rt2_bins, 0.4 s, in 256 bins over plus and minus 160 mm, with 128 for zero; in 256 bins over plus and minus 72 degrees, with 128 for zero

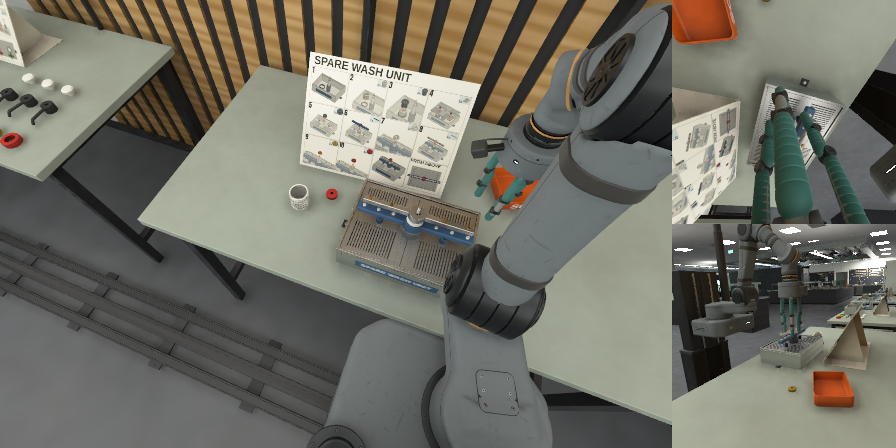R 480 14 1000, 1 -1 -100, -50 -86 0, 54. Base. Camera 2 192 1579, 46 17 -87, 35 -94 0

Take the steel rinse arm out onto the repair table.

0 97 193 145 128 128 128 147 128 128 128
